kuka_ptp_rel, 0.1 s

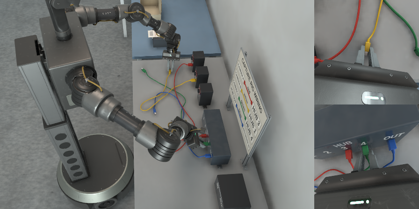R joints 74 56 -114 102 -26 -48 -46, 573 -422 822, 61 -18 -77, -29 -96 0, 15. L joints 83 7 -141 44 -33 46 -150, 630 173 800, -17 -30 -94, -87 49 0, 13. Torso joints 776. Base. Camera 67 -1086 2139, 22 59 -78, 94 -35 0

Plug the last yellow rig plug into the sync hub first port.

R: PTP_REL {A1 -0.01, A2 -0.03, A3 0.05, A4 -0.02, A5 -0.10, A6 0.00, A7 0.14}
R: GRIP(29.7)
L: GRIP(0.0)
